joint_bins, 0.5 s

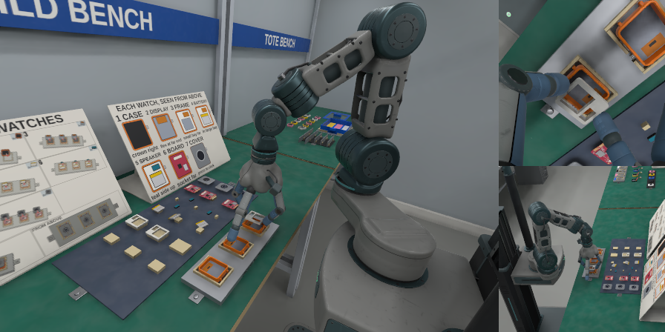R joints 54 -87 -1 139 0 43 35, 368 -1 853, 0 0 -100, 100 -4 0, 42, tips 0 -30 157, 116 0 145, 0 31 157, -119 0 143. Torso joints 526. Base. Camera 161 519 1253, 38 -82 -42, -88 -46 9

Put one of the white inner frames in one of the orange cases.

137 117 141 123 128 120 131 61 128 128 128 128 128 128 128 128 128 128 128 128 126 128 128 128
